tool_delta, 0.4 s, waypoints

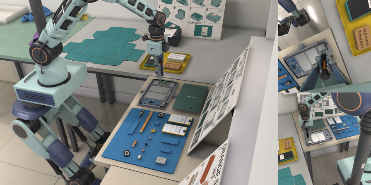R 38 799 1308, 2 100 -1, 50 0 86, 11. Base. Camera 1642, -4 57 82, 100 8 0

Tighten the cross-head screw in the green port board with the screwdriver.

R500502505502500590495
